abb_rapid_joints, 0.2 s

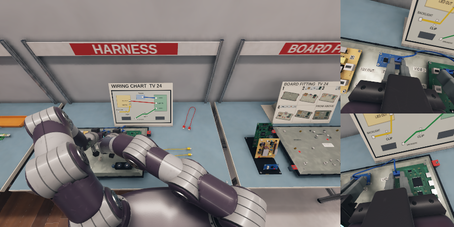R joints -61 82 -8 59 113 -44 -69, 490 284 102, 73 -1 -69, -2 -100 -1, 17. L joints 38 37 44 84 -50 -34 16, 503 409 85, 70 0 -71, 0 -100 0, 17. Torso joints 806. Base. Camera 19 2 829, 65 -1 -76, -1 -100 0
T_ROB_R: MoveAbsJ [-60.6,81.9,-8.4,58.8,113.1,-43.8,-68.8], vmax, fine, tool0;
T_ROB_R: g_MoveTo 16.7;
T_ROB_L: MoveAbsJ [37.5,36.6,44.1,84.4,-50.2,-33.9,16.2], vmax, fine, tool0;
T_ROB_L: g_MoveTo 16.7;
Set_torso [805.8];
Set_base [0.0,0.0,0.0];

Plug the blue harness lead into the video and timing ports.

T_ROB_R: MoveAbsJ [-60.7,82.7,-8.0,58.4,110.9,-43.6,-67.0], vmax, fine, tool0;
T_ROB_R: g_MoveTo 0.0;
T_ROB_L: MoveAbsJ [37.4,37.2,43.9,84.2,-50.6,-33.3,16.7], vmax, fine, tool0;
T_ROB_L: g_MoveTo 0.0;
